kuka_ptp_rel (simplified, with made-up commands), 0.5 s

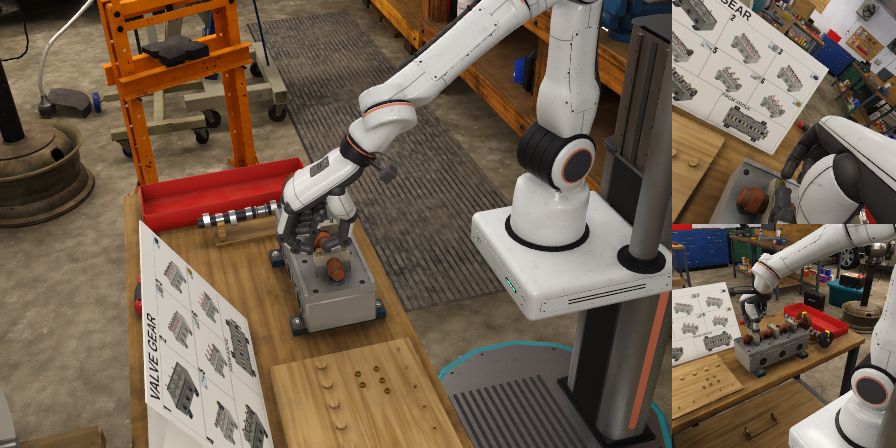R joints -13 -7 125 -37 34 35, 561 85 153, -1 0 -100, 99 -17 -1, 2, tips 24 50 154, 26 84 157, 9 62 105, -14 58 94, -30 56 85. Torso joints 472. Base. Camera 758 1172 958, -17 -81 -56, -97 24 -5

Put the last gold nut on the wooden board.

PTP_REL {A1 -9.93, A2 8.75, A3 -9.19, A4 -22.28, A5 33.00, A6 38.86}
GRIP(2.1)
